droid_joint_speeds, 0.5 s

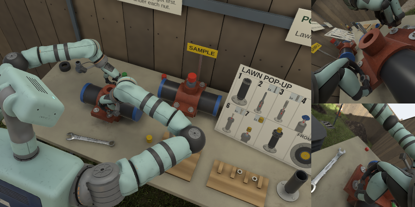R joints 85 59 -56 120 115 -73 15, 437 -41 97, 0 0 -100, 10 100 0, 6, tips 15 25 90, 15 51 92, 5 37 54. L joints 100 44 -76 75 135 -68 -22, 594 18 79, 0 0 -100, -7 100 0, 6, tips 16 -26 90, 15 -50 91, 5 -38 52. Torso joints 150. Base. Camera -142 -499 1018, 58 25 -77, 39 -92 -1

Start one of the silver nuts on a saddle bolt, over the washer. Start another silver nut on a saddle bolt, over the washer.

[-0.06, -0.02, -0.02, 0.01, -0.08, 0.03, -0.02, 1.00, 0.000, 0.003, 0.000, 0.001, -0.003, -0.002, 0.000, 0.000, 0.000, 0.00, 0.00, 0.00, 0.00, 0.00, 0.00, 0.00, 1.00, 0.000, 0.000, 0.000, 0.000, 0.000, 0.000, 0.000, 0.000, 0.000, 0.000, 0.000, 0.000, 0.000]
